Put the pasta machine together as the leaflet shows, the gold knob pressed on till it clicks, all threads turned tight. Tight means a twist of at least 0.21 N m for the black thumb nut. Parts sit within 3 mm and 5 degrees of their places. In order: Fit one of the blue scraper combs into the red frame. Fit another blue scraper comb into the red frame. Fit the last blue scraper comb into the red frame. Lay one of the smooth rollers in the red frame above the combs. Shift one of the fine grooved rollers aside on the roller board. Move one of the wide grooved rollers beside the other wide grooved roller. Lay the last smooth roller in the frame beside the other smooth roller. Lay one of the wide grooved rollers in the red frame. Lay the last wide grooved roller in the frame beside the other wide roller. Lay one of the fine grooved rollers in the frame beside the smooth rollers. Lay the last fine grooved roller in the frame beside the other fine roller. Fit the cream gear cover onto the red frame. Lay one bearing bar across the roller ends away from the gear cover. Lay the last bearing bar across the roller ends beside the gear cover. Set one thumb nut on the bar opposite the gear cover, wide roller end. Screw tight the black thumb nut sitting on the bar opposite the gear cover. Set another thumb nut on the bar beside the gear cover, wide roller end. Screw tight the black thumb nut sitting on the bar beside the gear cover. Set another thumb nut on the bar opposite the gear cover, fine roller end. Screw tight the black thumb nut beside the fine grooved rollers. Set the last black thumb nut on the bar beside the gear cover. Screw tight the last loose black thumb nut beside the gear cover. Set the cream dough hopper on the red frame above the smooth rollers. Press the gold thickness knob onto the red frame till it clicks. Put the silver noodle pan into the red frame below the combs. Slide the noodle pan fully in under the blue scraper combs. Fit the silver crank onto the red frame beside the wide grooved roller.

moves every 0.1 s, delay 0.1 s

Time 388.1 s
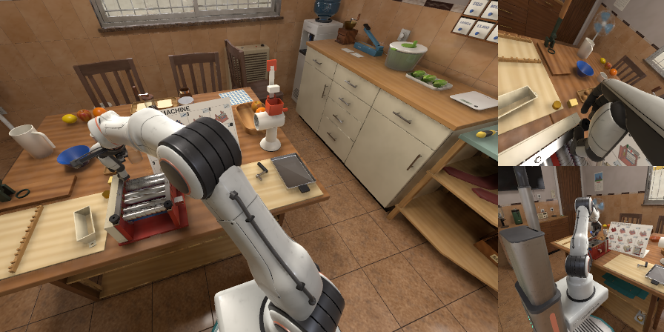C546 R378649381499600499420499560017t524539655i524593657m509562605r486557594l470555584e488550306 E482546

R527500524
R511500530t499500500
R491500521t499499500i500494498
R476498497i500499499
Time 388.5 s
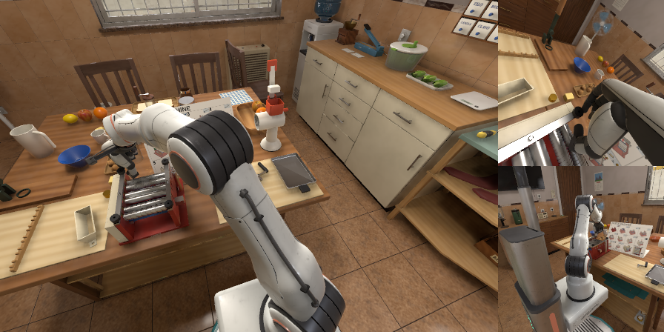C546 R383649390499600499420499560016t524540654i524594657m509562605r486557594l470555584e487553310 E482546

R477499476
R492498469t503502500
R512498477t505507499
R526499501t502503500
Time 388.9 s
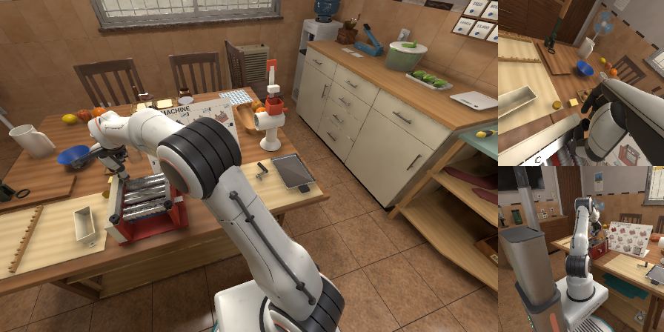C546 R379649381499600500420499560017t524540655i524593656m509562605r486557594l470555584e488550306 E482546

R526499524t500501500
R511501531t500499500i500497500
R492501522t499499500i500494499
R476498497
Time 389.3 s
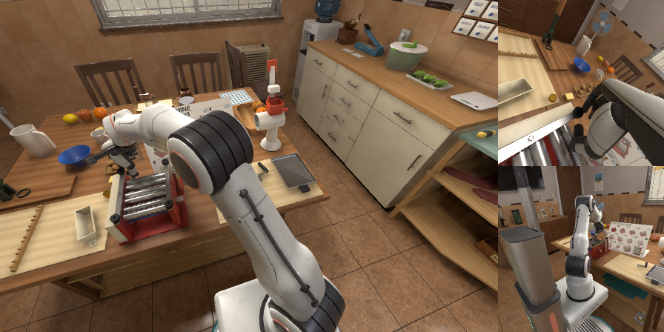C546 R383649390499600499420499560016t525540655i524594657m509562605r486557594l470555584e487553310 E482546

R476498475
R493498469i500501500
R512498477t505507499i500501500
R526499501t502502499
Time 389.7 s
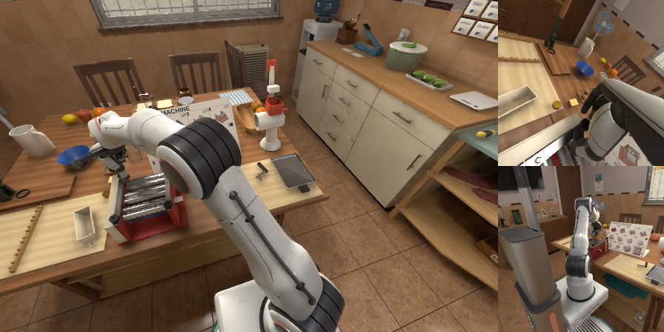C546 R378649382499600499420499560018t523539655i524594657m509562605r486557594l470555584e488550306 E482546

R526499523t501500500
R511501530i500496499
R491501522t499500500i500493498
R476499498i500498499
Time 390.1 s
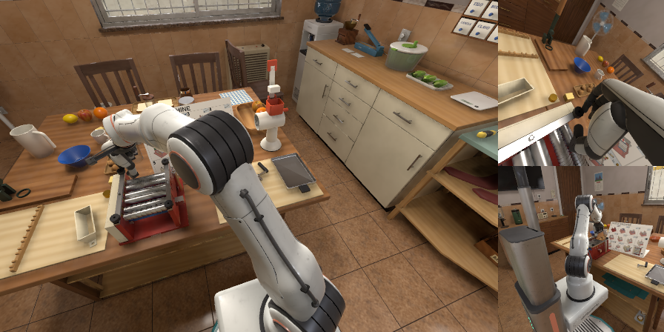C546 R383649390499600499420499560017t525540655i524594657m509562605r486557594l470555584e487553310 E482546

R476498475
R492497469t503502500
R511498476t508507499
R522499497t512508498
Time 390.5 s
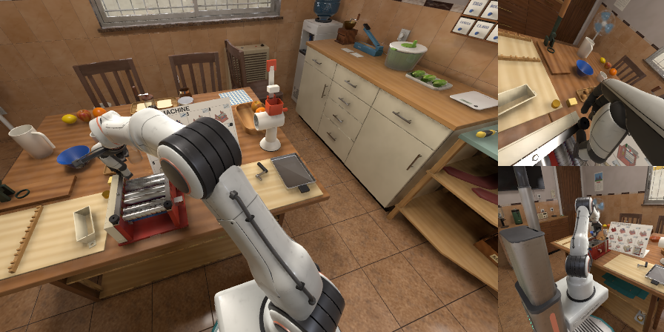C546 R378649382499600499420499560022t516534656i524593656m509562605r486557594l470555584e487551306 E482546

R523499520t510507498
R511501528t502502499
R492500521t498499500i500494499
R477498497i500499500
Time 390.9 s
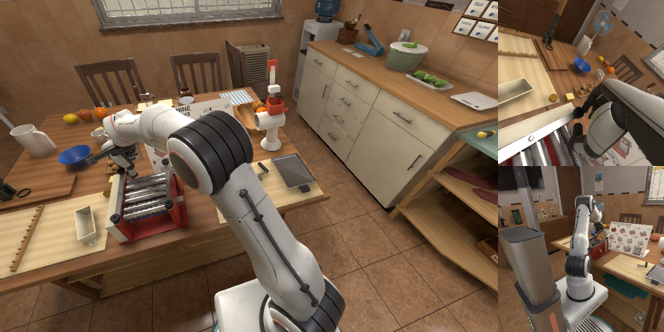C546 R383649389499600499420499560015t527542654i524594656m509562605r486557594l470555584e487553310 E482546

R476498476
R492498470
R512499477t505506499
R527499501t501502500
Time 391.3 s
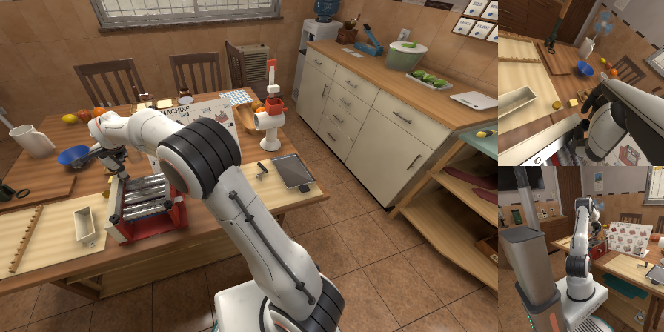C546 R378649382499600499420500560017t524539654i524593656m509562605r486557594l470555584e488551306 E482546

R528499522
R520501522
R511500509i500493498
hold
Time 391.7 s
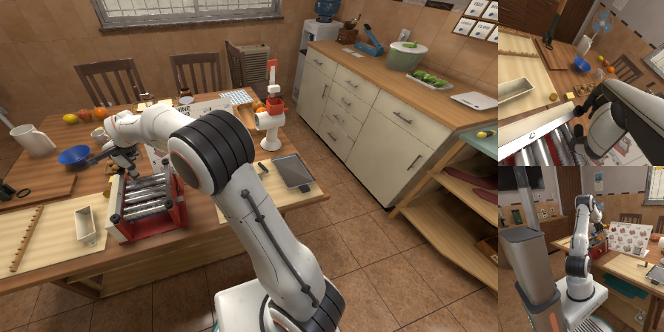C546 R386650387498600499420499560017t525540655i524594656m509562605r486557594l470555584e490550308 E482546

Ri500499500
R500500500i500501500
R492499507
R481499512
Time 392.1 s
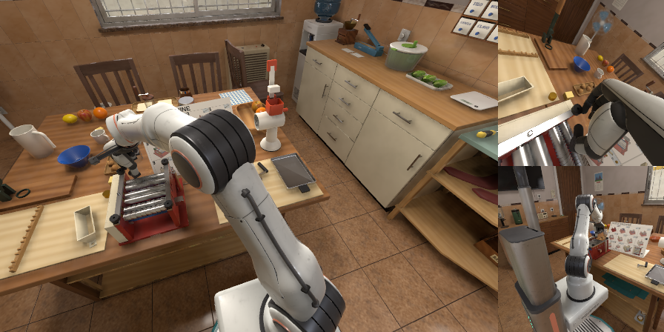C546 R386649388499600499420499560016t525540655i524593656m509562605r486557594l470555584e489551309 E482546

R475499497
R477498475
R493497468
R511499475t508507498
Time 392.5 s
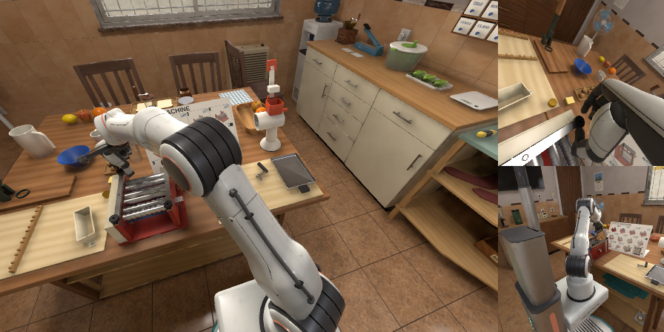C546 R377649385499600499420500560023t515534656i524594656m509562605r486557594l470555584e486553307 E482546

R521499497t512508498
R523499520t510507498
R511500528t504504499i500495499
R492499521t498499500i500494499
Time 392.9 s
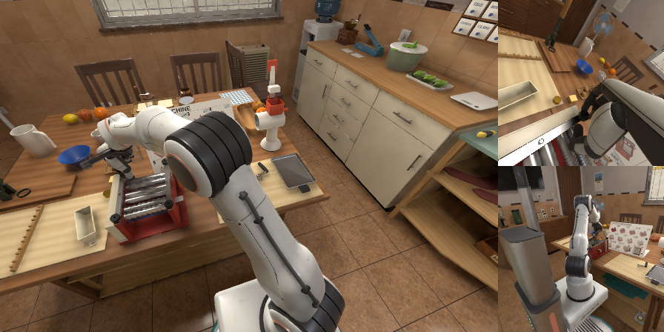C546 R385649387499600500420499560016t527542654i524596657m509562605r486557594l470555584e489551309 E482546

R477498497i500498500
R476498476
R492498469t502502500
R510499475t508507499
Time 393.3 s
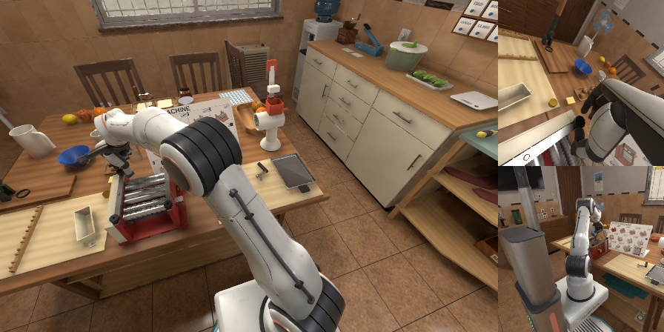C546 R378649384499600499420500560022t515534656i524593657m509562605r486557594l470555584e485553307 E482546

R522499496t512508499
R524499520t511507499
R511500529t507506498
R493500522t499500500i500494498
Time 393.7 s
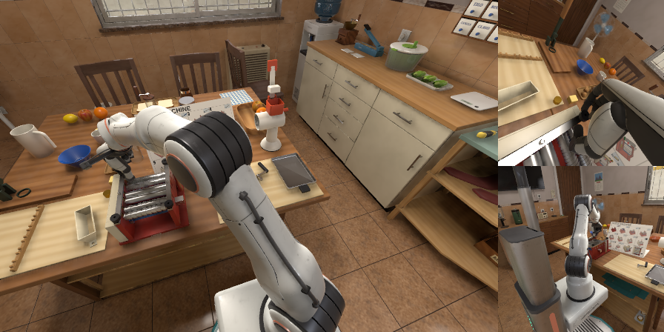C546 R385649387499600500420499560016t527542655i524596657m509562605r486557594l470555584e489551309 E482546

R477498498t497498500
R477498476t496497501
R492498469i500501500
R511499476t508507498
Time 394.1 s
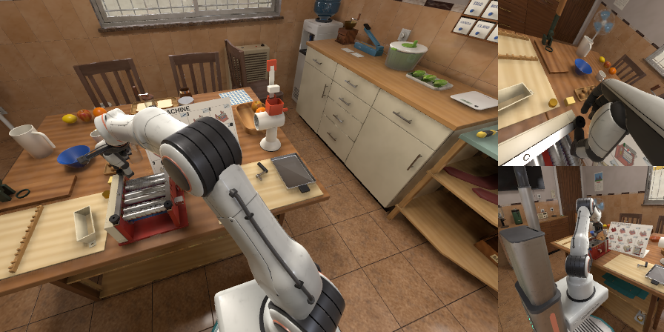C546 R377650385499600499420500560022t515534656i524593656m509562605r486557594l470555584e486553308 E482546

R522499496t511508498
R524499520t510507498
R511500528i500495499
R492500521t499500500i500493498
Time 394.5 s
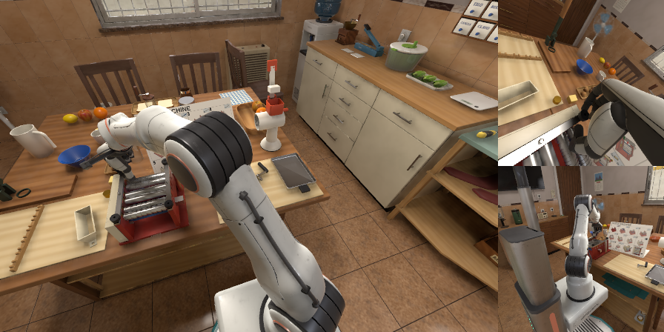C546 R384650389499600499420499560015t527542654i524595657m509562605r486557594l470555584e489551309 E482546

R477498497t497498501i500498500
R476498476
R488498474i500501500
R502500483t508507499
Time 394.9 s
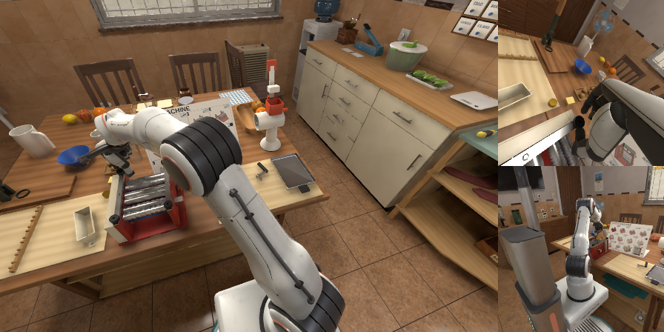C546 R377650385499600499420500560023t515533656i524593657m509562605r486557594l470555584e485553308 E482546

R509499496t512509498
R510499505t513508497
R506498506t512508497
hold
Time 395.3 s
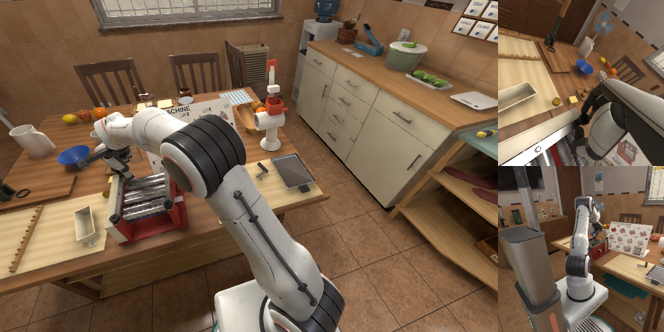C546 R380650385499600499420499560019t524537656i524594656m509562605r486557594l470555584e487552308 E482546

Rt506508497
Rt504508497
R500497499500500500500t501504498
R499497499500496500500t499504498i500497499m500500499r500501499
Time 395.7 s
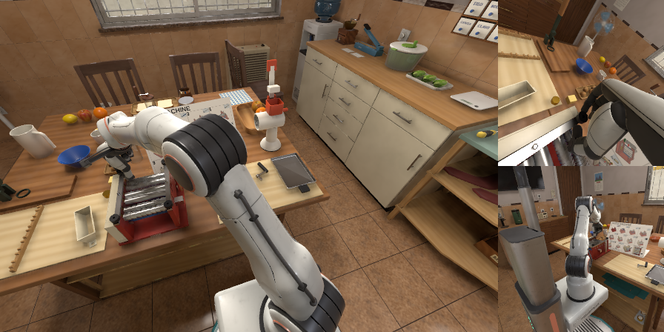C546 R381650386499600499419500559019t526538655i524594656m509562605r486557594l470555584e487552308 E482546

R499497499501491500500t499506498i501495498m500500496r500500496l500501497
R501497500501489500500t499508497i501492497m500499495r500500496l501500496
R502497500500490499500t500501500i500502501m500500502r500500501l500500501
R501498499500494500500m500500503
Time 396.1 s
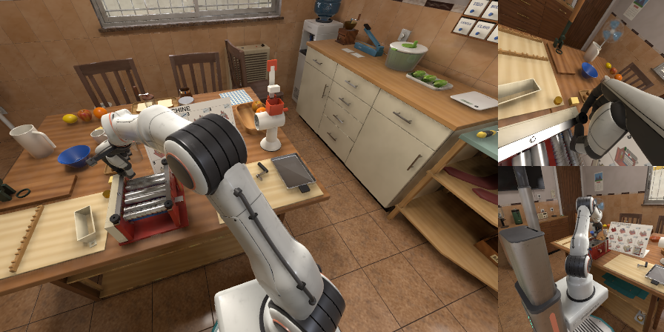C546 R380650386500600500412500547011t524543653i525590655m509561602r486557591l470555582e487553310 E482546

Ri499504502
Rm500501501
R502499500500500500500t500503500i500498500
Rt500506500i501494499
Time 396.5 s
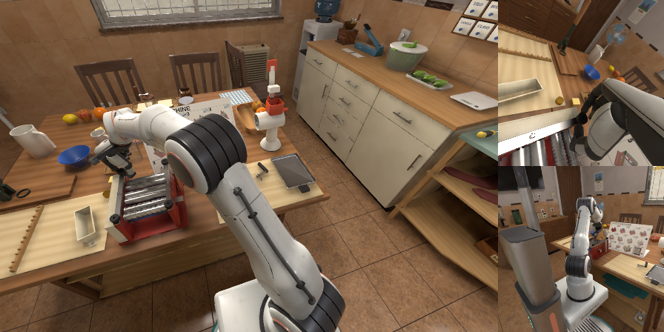C546 R381650386500600500411500545014t524542655i524593657m509562605r486557594l470556584e487553310 E482546

hold
Rt500499500i501495500
Rt501504497i501494497m500500499r500500498l500500499
Rt502513494i503486493m500500495r500500496l501500496
Rt503522490i504480488r500500496
Rt502520491m500500495r500500496l501501496
